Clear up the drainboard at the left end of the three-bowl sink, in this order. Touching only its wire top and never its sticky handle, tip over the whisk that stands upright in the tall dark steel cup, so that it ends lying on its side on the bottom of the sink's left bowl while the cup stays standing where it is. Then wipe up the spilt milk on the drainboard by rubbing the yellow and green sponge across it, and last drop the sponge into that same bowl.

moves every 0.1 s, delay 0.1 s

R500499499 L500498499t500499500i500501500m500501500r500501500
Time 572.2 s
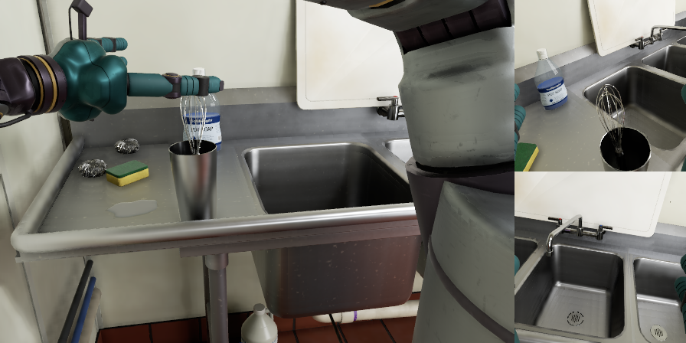C523 R696536473474514595595487528202t500381732i537616735m500616735r463616735e710418356 L453543464551509585585508448202t500620732i537383734m500383734r463383734e459480306

L501500498t500494500i500506500m500506500r500506500
L501502498499500499500t500488500i500512500m500512500r500512500e499495503
R501498498 L502507497499499498500t500489500i500512500m500512500r500512500e498488507
L502512496498498498500t500491500i500511500m500511500r500511500e498491506
L503517494497498497500t500493500i500511500m500511500r500511500e499498502
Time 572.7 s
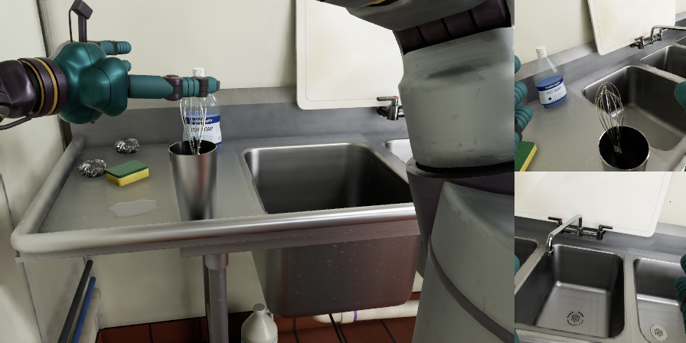C523 R696536473474514595595487528202t500381732i537616735m500616735r463616735e710418356 L453544464551510585585506448190t500611732i537393735m500393735r463393735e458478308

L503521493495497496500t500494500i500511500m500511500r500511500e500504499
L504524493495497495500t500494500i500511500m500511500r500511500e500505498
L504524493495497496500t500493500i500511500m500511500r500511500e499504500
L503521494495498497500t500492500i500511500m500511500r500511500e499503500
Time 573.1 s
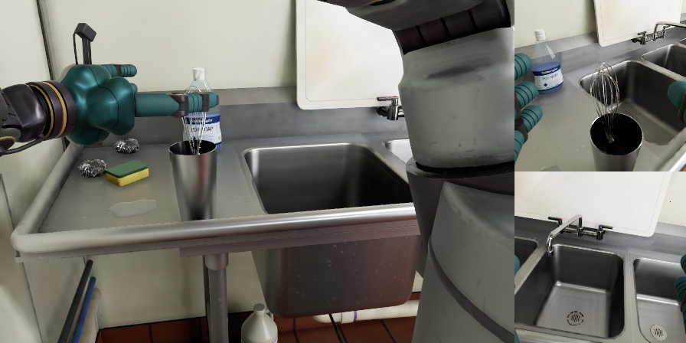C523 R696536473474514595595487528202t500381732i537616735m500616735r463616735e710418356 L454553462548511587587499452167t500602733i537407735m500407735r463407735e458479307

L502517495495498497500t500491499i500511500m500511500r500511500
L502512496t500491499i500511500m500511500r500511500
L502507496498499499500t500490499i500511500m500511500r500511500
L501503497t500490500i500505500m500505500r500505500
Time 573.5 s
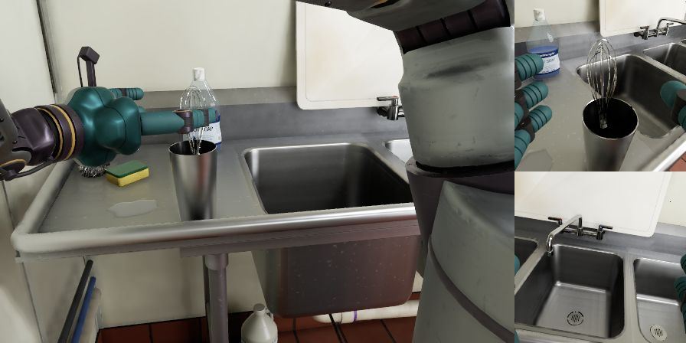C523 R696536473474514595595487528202t500381732i537616735m500616735r463616735e710418356 L456563460546513588589491455141t500591732i537422735m500422735r463422735e458482307

Lt500489500i500504500m500504500r500504500
Lt500489500
Lt500501500i500501500m500501500r500501500
Lt500496500i500504500m500504500r500504500
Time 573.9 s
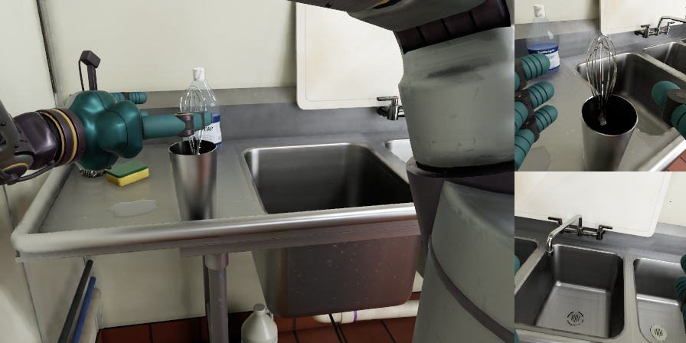C523 R696536473474514595595487528202t500381732i537616735m500616735r463616735e710418356 L456564460546514588589490456123t500579732i537429735m500429735r463429735e458482307

Lt500498500i500501500m500501500r500501500
Lt500494500
L501497498t500497500i500501500m500501500r500501500
L501496497t500491500i500504500m500504500r500504500
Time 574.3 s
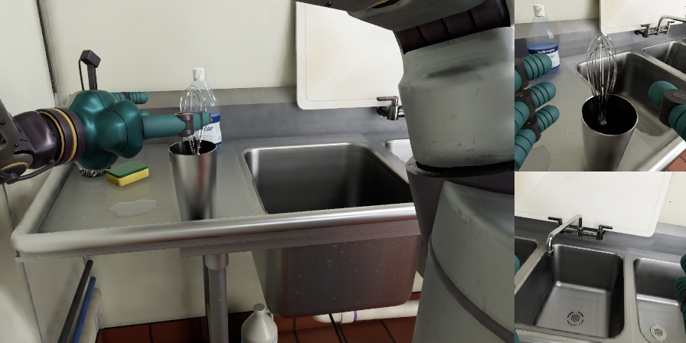C523 R696536473474514595595487528202t500381732i537616735m500616735r463616735e710418356 L456564460546514588589490455119t500577732i537430735m500430735r463430735e458481307

Lt500499500i500499500m500499500r500499500
Lt500499500
hold
L501499500t500497500i500503500m500503500r500503500
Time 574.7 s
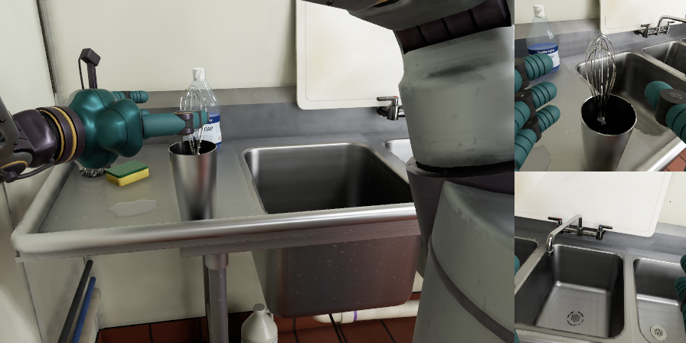C523 R696536473474514595595487528202t500381732i537616735m500616735r463616735e710418356 L456563459545514588589490456113t500572732i537431735m500431735r463431735e458481307

L503500505t500491500i500510500m500510500r500510500
L506501511t500488500i500512500m500512500r500512500
L511502520t500488500i500512500m500512500r500512500
L515503527t500488500i500512500m500512500r500512500e488504517
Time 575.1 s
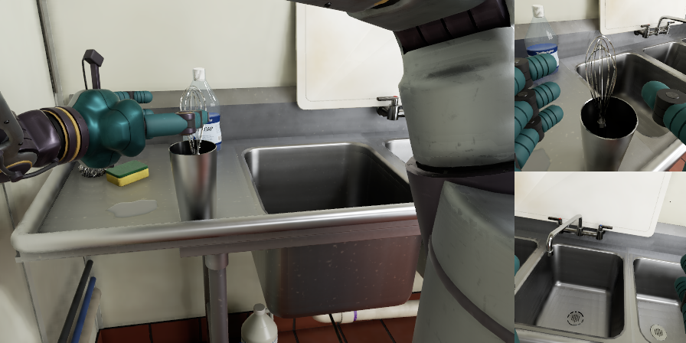C523 R696536472474514595595487528202t500381732i537616735m500616735r463616735e710418356 L457564462546514588589490455099t500566732i537438735m500438735r463438735e457482308

L516503528t500488500i500512500m500512500r500512500e486498523
L514503524t500488500i500512500m500512500r500512500e489499518
L510501516500499501500t500488500i500512500m500512500r500512500e494503509
L506499509t500488500i500513500m500513500r500513500
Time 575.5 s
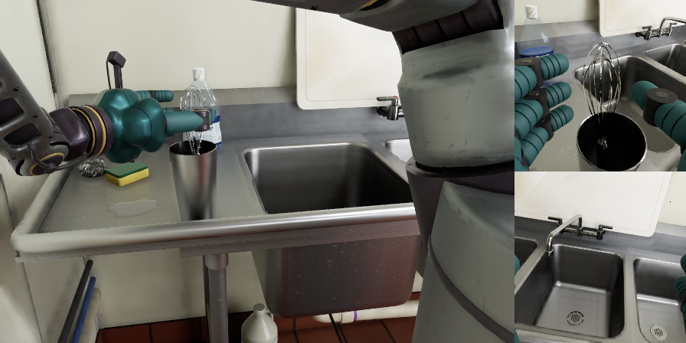C523 R695536473474514595595487528202t500381732i537616735m500616735r463616735e710418356 L463566473546514588589490455072t500552732i537452735m500452735r463452735e452483315

L502498502t500487500i500513500m500513500r500513500
Lt500487500i500513500m500513500r500513500
L500498498t500500499i500513500m500500499r500513500
Lt500496498i500500499m500504498r500500499
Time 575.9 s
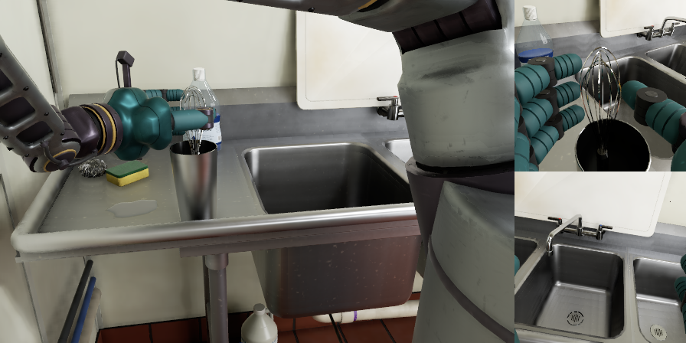C523 R696536472474514595595487528202t500381732i537616735m500616735r463616735e710418356 L464566476546514588589491455050t500541733i537467735m500463736r463468735e451484317

Lt500488496i500501498m500507497r500499498
Lt500480495i500502498m500509498r500500498
Lt500481495i500505498m500510498r500504499
Li500507498m500512497r500506499
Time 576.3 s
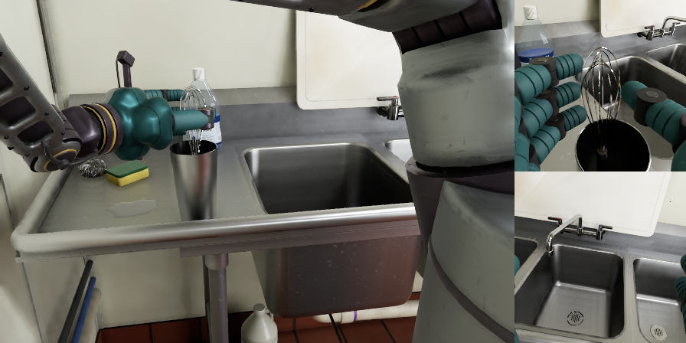C523 R696536473474514595595487528202t500381732i537616735m500616735r463616735e710418356 L464566476545514588589491456049t500540732i537468735m500463735r463469734e451484316

L500495499r500506498
L500490499
L501481499
L501473498
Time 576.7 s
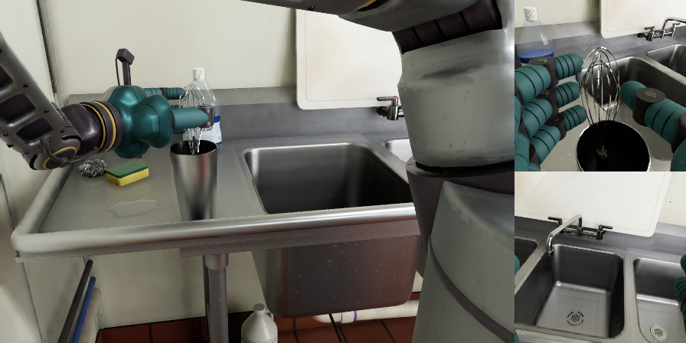C523 R696536473474514595595487528202t500381732i537616735m500616735r463616735e710418356 L464565476545514588589491456048t500539732i537468735m500463735r463470734e451483316

L501463498
L500455498
L500449499
L501445499e515463500
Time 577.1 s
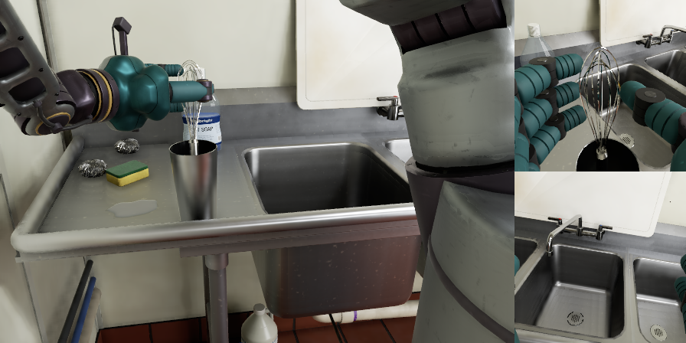C523 R696536473474514595595487528202t500381732i537616735m500616735r463616735e710418356 L464551476545515588589491456048t500539732i537468735m500463735r463470734e455471315

L500444499e517466497
L500446499e517474493
L500453499e513484494
L500462498
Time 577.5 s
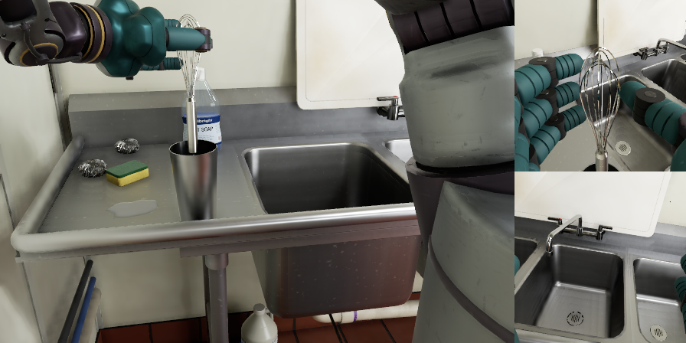C523 R696536473474514595595487528202t500381732i537616735m500616735r463616735e710418356 L464529476545517588589491456048t500539732i537468735m500463735r463470734e463454314

L500474498
L500484498
L499492499
L499496499
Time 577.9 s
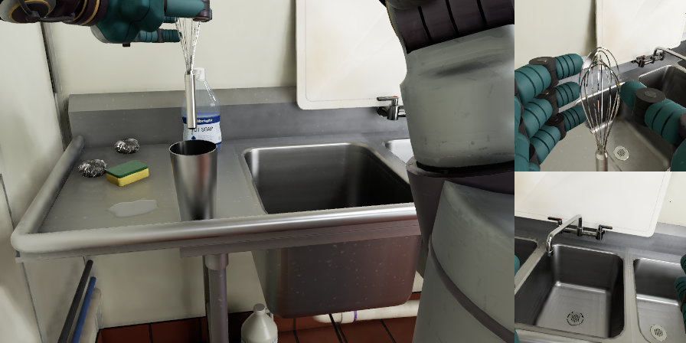C523 R696536473474514595595487528202t500381732i537616735m500616735r463616735e710418356 L465517476545516588589491456048t500539732i537468735m500463735r463470734e468447313

hold
hold
L504498501499500500500
L509498506497501501500
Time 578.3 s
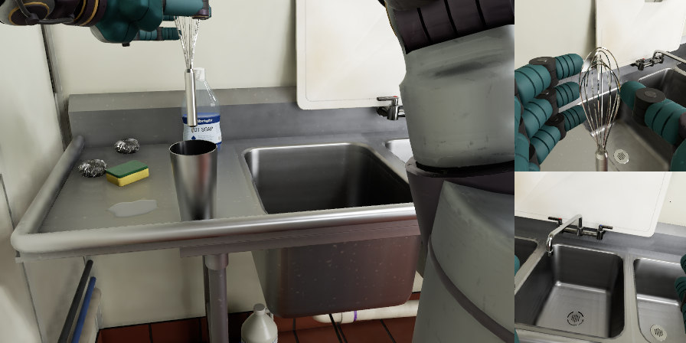C523 R696536473474514595595487528202t500381732i537616735m500616735r463616735e710418356 L464517477545514588589491456048t500539732i537468735m500463735r463470734e467449313

L517498514493501502500
L524499521489502502500
L530500528486502503500m500513497r500504499e509455540
L534500532485502504500e513452547
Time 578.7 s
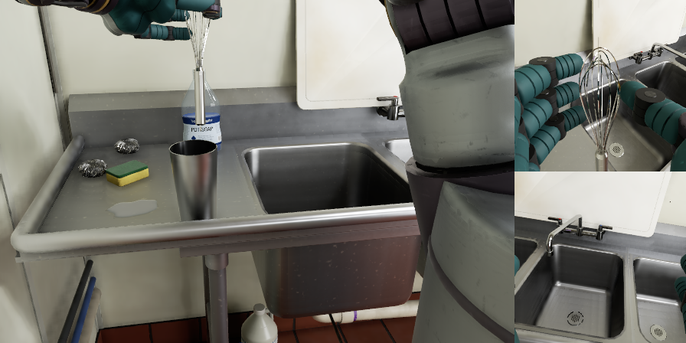C523 R696536472474514595595487528202t500381732i537616735m500616735r463616735e710418356 L470517482547524585588488455048t500539732i537468735m500463735r463470734e468439321

L535500532485502504500e518451552
L533499530485502504500e522452555
L531500529486502504500
L531501528486502504500
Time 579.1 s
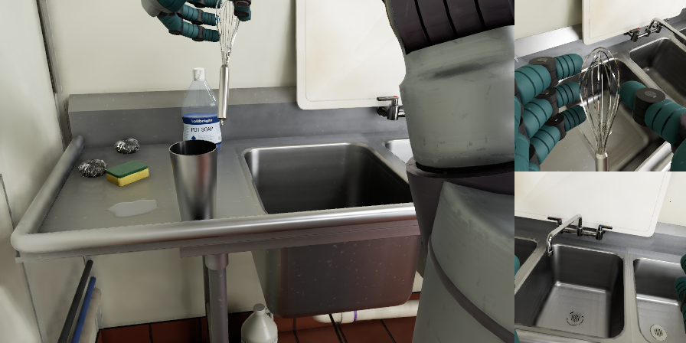C523 R696537473474514595595487528202t500381732i537616735m500616735r463616735e710418356 L485519496548545576588482455048t500539732i537468735m500463735r463469734e475419343

R500499498 L532503529486501504500
L532506529486500504500
L532511530486499504500
L531516529487497503500
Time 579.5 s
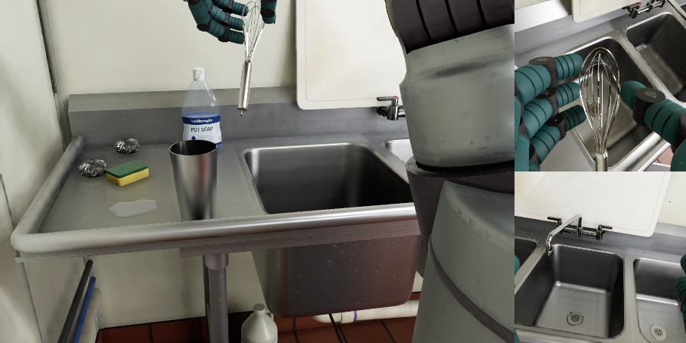C523 R696537473474514596595487528202t500381732i537616735m500616735r463616735e710418356 L498522509546563563588477458048t500539732i537468734m500463735r463469734e489402370

L530520527487496503500
L527525524488494504500
L526529522488493505500
L524534520489491505500
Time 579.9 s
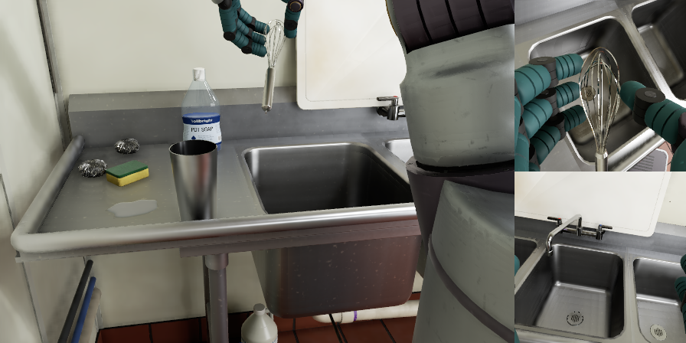C523 R696536473474514595595487528202t500381732i537616735m500616735r463616735e710418356 L510532521541577550591472468048t500539732i537468734m500463735r463469734e506395397

L522538519490490505500
L519542517491489505500
L518545515491488505500
L516546513491488505500
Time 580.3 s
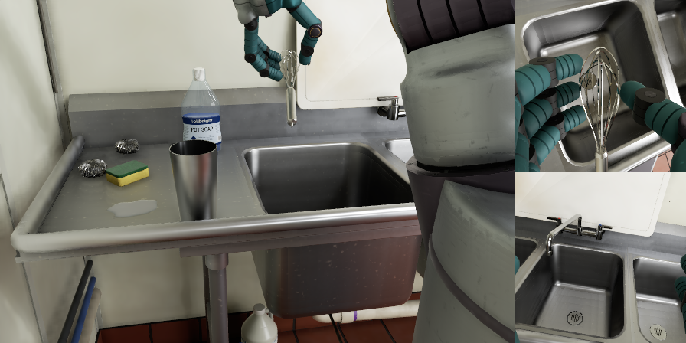C523 R696537473474514596595487528202t500381732i537616735m500616735r463616735e710418356 L519547529531586541595473483048t500539732i537468734m500463735r463469734e525396421

L516545513492488506500
L516544514492488506500e544524547
L517545514492488506500e537528545
L517546515492488506500e532532543
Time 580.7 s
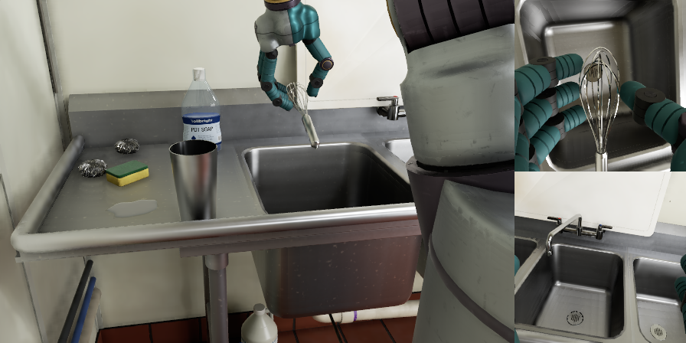C523 R696536473474514595595487528202t500381732i537616735m500616735r463616735e709418356 L526571537518593531598479506048t500539732i537468734m500463735r463469734e544405444

L517546515492488506500e531536542
L517546515492488505500e530539540
L517545515492489505500e528543539
L515546514493489505500e526545536
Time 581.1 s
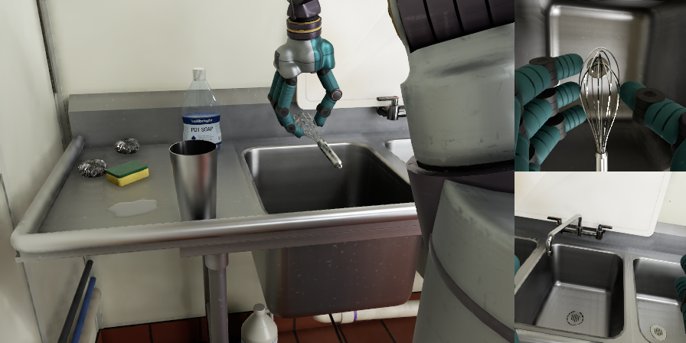C523 R696536473474514595595487528202t500381732i537616735m500616735r463616735e709418356 L533592543507598519596489526048t500539732i537468734m500463735r463469734e557420463

L514547513494490504500
L511548511496490503500
L510549509498491503500
L508549507499492502500
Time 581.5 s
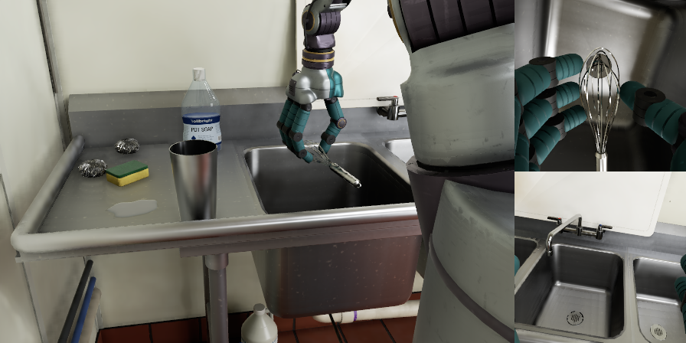C523 R696537473474514595595487528202t500381732i537616735m500616735r463616735e709418356 L539614549499600507591498542048t500539732i537468734m500463735r463469734e570442478

L506549506500493501500
L503550504501494501500
L502551502503494501500
L501551500504495500500
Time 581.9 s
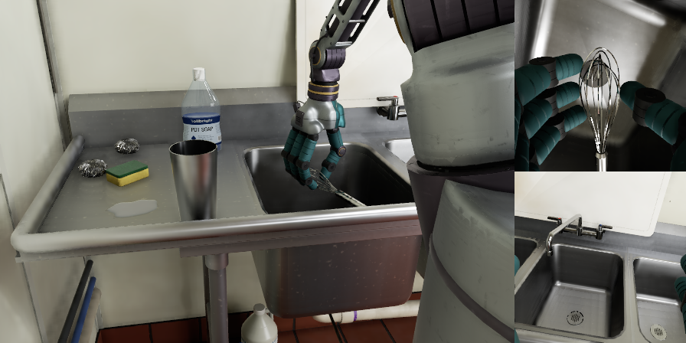C523 R696536473474514595595487528202t500381732i537616735m500616735r463616735e709418356 L542637552496600502586503552048t500539732i537468734m500463735r463469734e577463487

L500550500504495500500
L498550500505495500500
L500550500505495500500
L499548500504496500500
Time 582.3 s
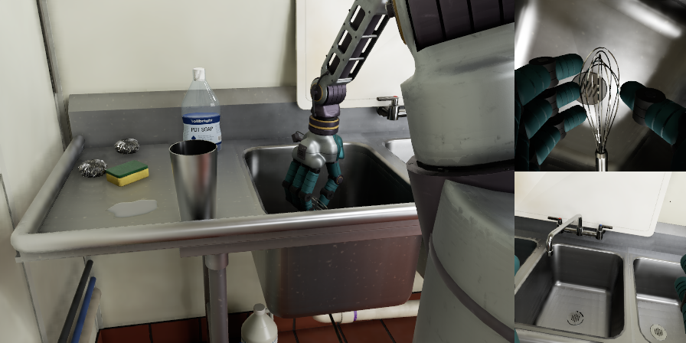C523 R696536473474514595595487528202t500381732i537616735m500616735r463616735e709418356 L542661552494600504581502559048t500539732i537468734m500463735r463469734e576481492

L499544500504496500500
L499537500
L499529500503498499500
L499519501
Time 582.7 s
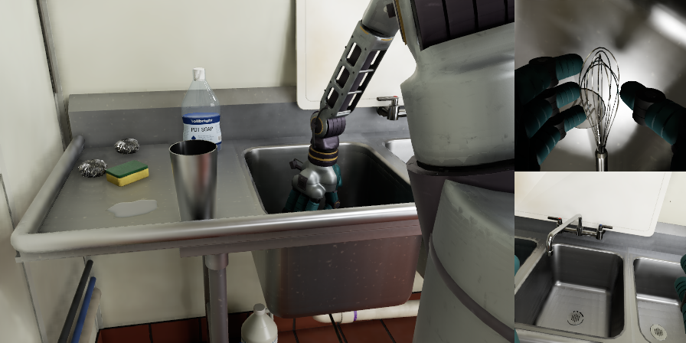C523 R696537473474514595595487528202t500381732i537616735m500616735r463616735e709418356 L542681552493600507577501563048t500539732i537468734m500463735r463469734e575499494

L499512500
L500506501
L499502500
L499500499
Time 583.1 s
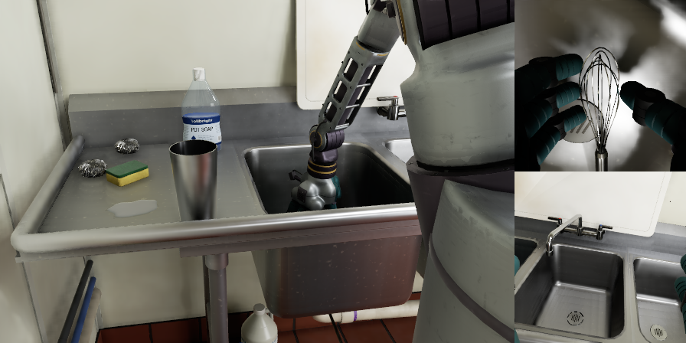C523 R696536473474514595595487528202t500381732i537616735m500616735r463616735e710418356 L542689552494599508577499564048t500539732i537468734m500463735r463469734e573506495

hold
hold
hold
hold
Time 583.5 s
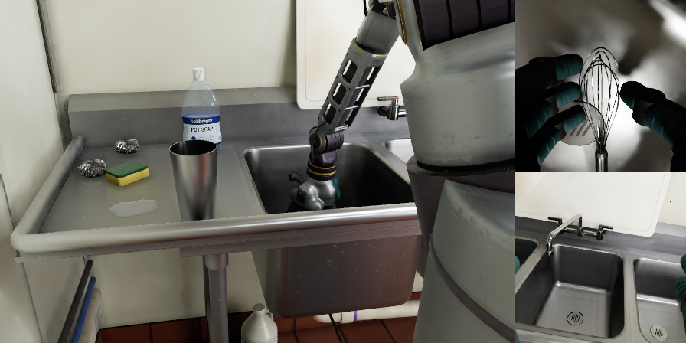C523 R696536473474514595595487528202t500381732i537616735m500616735r463616735e710418356 L542690552494599509577499564048t500539732i537468734m500463735r463469734e572506495

hold
L500497499
hold
hold
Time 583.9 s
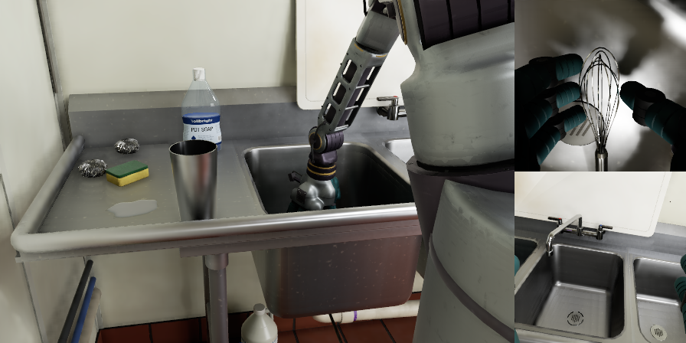C523 R696536473474514595595487528202t500381732i537616735m500616735r463616735e710418356 L542690552494599509577499564048t500539732i537468734m500463735r463469734e572506495

Lt500485496m500512497r500503500
Lt500493498i500503499m500506499r500502500
Lt500501500i500499500m500499500r500500499
Lr500499499
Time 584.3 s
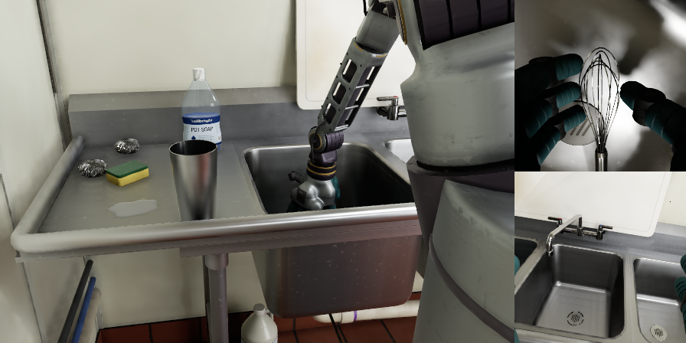C523 R696536473474514595595487528202t500381732i537616735m500616735r463616735e710418356 L542690552494599509577499564049t500540732i537468734m500463735r463469735e572506495

Lt500502500i500498500m500498500r500498500
Lt500502500i500498500m500498500r500497500
Lt500504500i500496500m500496500r500496500
Lt500509500i500488500m500492499r500488500
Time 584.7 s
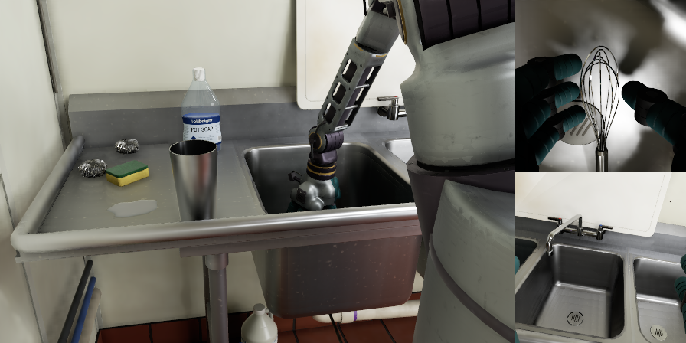C523 R696536473474514595595487528202t500381732i537616735m500616735r463616735e710418356 L542690552494599509577499564053t500542732i537466735m500460735r463467734e572506495

Lt500513500i500484500m500488499r500483500
Li500486500r500485501
Lm500494500
Lr500496500
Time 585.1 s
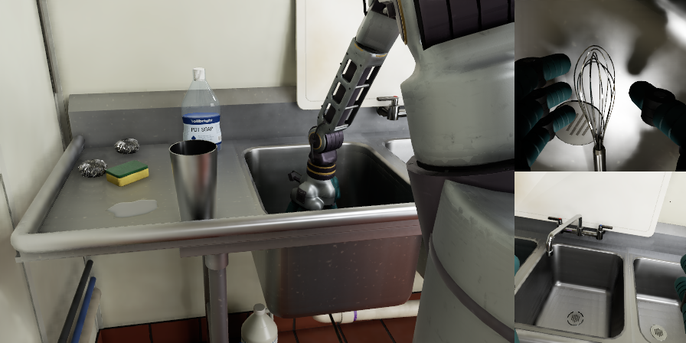C523 R696536473474514595595487528202t500381732i537616735m500616735r463616735e710418356 L542689552494599509577499564075t500553732i537451735m500449735r463451734e572506495

hold
Li500499500
hold
L500493499
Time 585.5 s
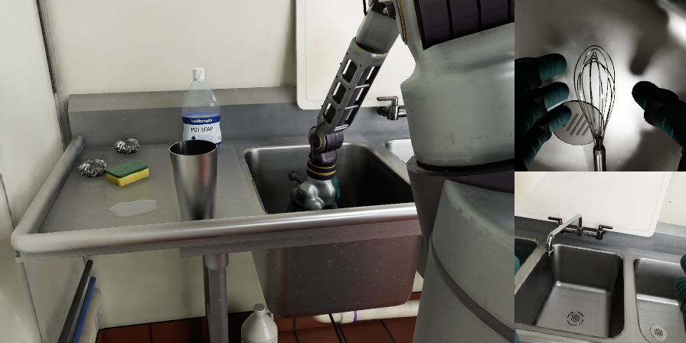C523 R696536473474514595595487528202t500381732i537616735m500616735r463616735e710418356 L542690552494599509577499564080t500555732i537448735m500448735r463448735e572506495

L500487499
L499475500
L498463500500502500500
L494452499501504500500
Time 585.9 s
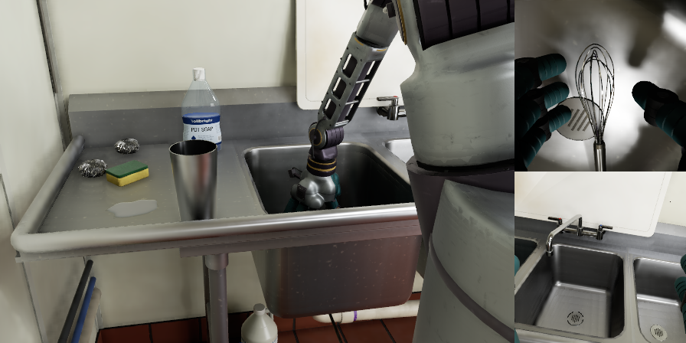C523 R696536473474514595595487528202t500381732i537616735m500616735r463616735e710418356 L542686552494599509577499564080t500555732i537447735m500448735r463447735e572501495

L490447499501506500500
L487445498500507499500
L486444499500507499500
L486444499500508499500
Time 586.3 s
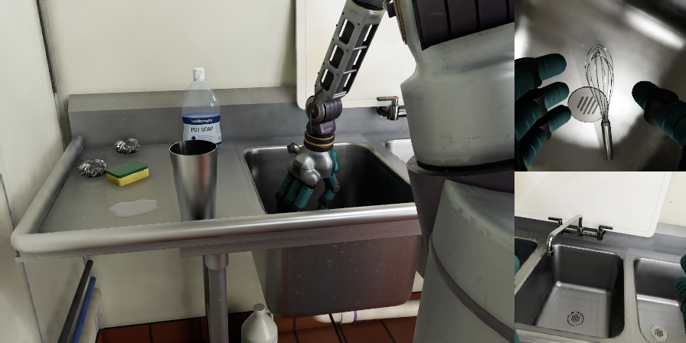C523 R696536473473514595595487528202t500381732i537616735m500616735r463616735e710418356 L539664552495599513582497557080t500555732i537447735m500448735r463447734e566480493

L487443499500508498500
L486444498500508498500
L485444498500508499500
L483447498501509499500
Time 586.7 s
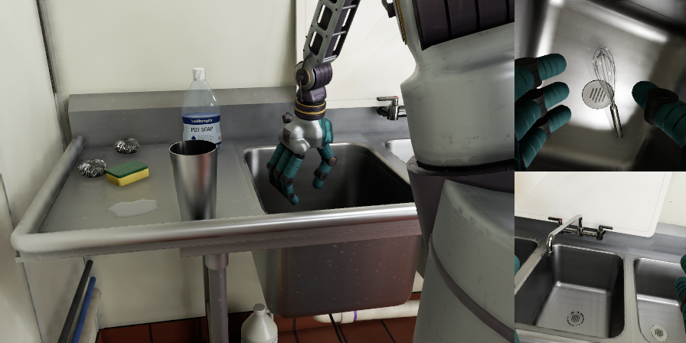C523 R696537473473514595595487528202t500381732i537616735m500616735r463616735e710418356 L534643552498599515587494549080t500555732i537447735m500448735r463447734e557458487

L481449498501509499500
R500498498 L476454495500510499500
L473458493500510499500
L468464492501511499500
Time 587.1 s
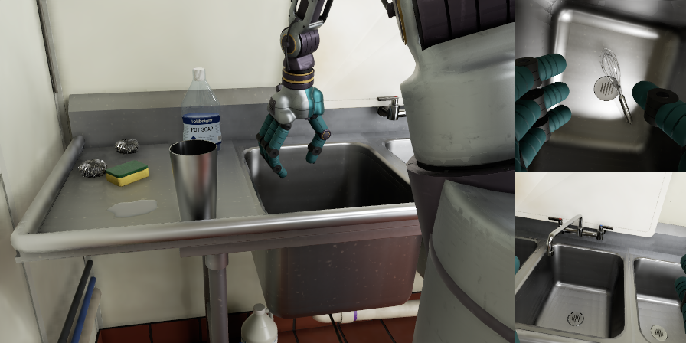C523 R696536473473514595595487528202t500381732i537616735m500616735r463616735e710418356 L525620552501598519594492534080t500555732i537447735m500448735r463447734e548441478

L465468490501512499500
L460472489502513500500
L456475488502513500500
L452481485502513500500
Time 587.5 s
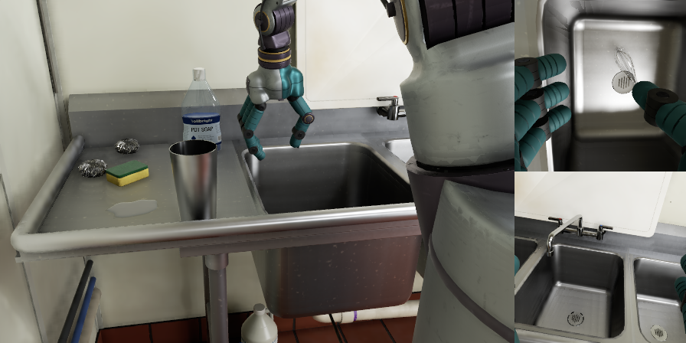C523 R696536473473514595595487528202t500381732i537616735m500616735r463616735e710418356 L511606548505598521598492517080t500555732i537447735m500448735r463447734e533431470

L449485484502514500500
L447488483502515500500
L446488483503515499500
L446488483503515499500
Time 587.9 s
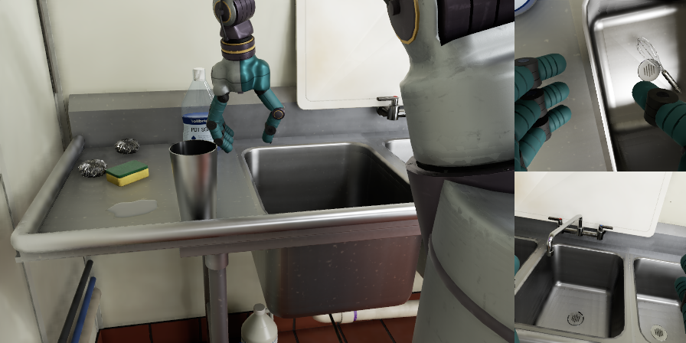C523 R696536473473514595595487528202t500381732i537616735m500616735r463616735e710418356 L490600542508597523600493494080t500556732i537447735m500448735r463447734e516428462

L446488482503514500500
R501499498 L446488483503514501500
L446489483503514501500
L446491484504514501500
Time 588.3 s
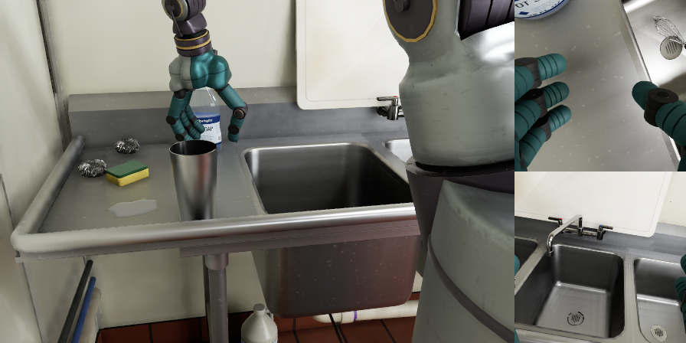C523 R696536473473514595595487528202t500381732i537616735m500616735r463616735e710418356 L467596535513596524596494472080t500556732i537447735m500448735r463447734e501429455

L446492485505513502500
L446494485506512503500
L447495485506511504500
L447497486507510505500
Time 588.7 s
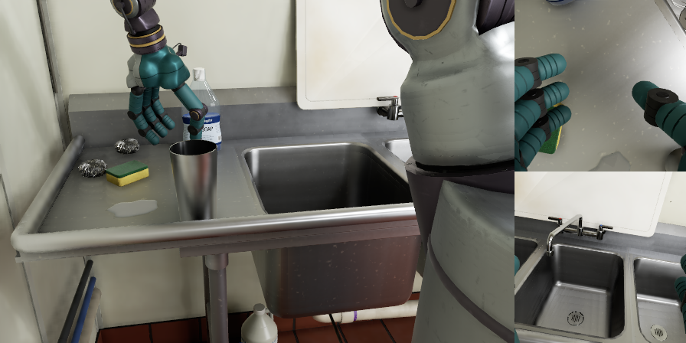C523 R696536473473514595595487528202t500381732i537616735m500616735r463616735e710418356 L444593529516595527588499452080t500556732i537447735m500448735r463447734e488434449

L448498488508510506500
L454499489508508506500
L463499492508506505500
L473499494506503504500
